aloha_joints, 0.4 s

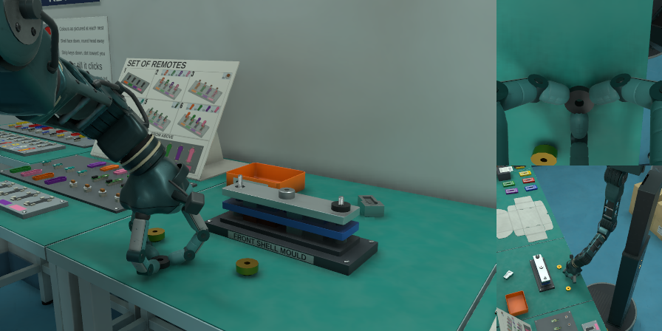R joints -80 -6 79 -42 -68 -91, 191 245 -2, 0 0 -100, -100 -10 0, 22, tips 0 -19 135, 17 10 135, -16 9 135. Torso joints 845. Base. Camera 246 -392 313, 11 96 -25, 99 -11 0
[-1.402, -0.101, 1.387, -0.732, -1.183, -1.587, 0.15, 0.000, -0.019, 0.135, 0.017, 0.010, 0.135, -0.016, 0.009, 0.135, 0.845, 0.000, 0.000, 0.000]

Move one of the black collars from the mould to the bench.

[-1.401, -0.096, 1.372, -0.734, -1.177, -1.578, 0.05, 0.000, -0.012, 0.131, 0.006, 0.004, 0.128, -0.006, 0.004, 0.129, 0.845, 0.000, 0.000, 0.000]
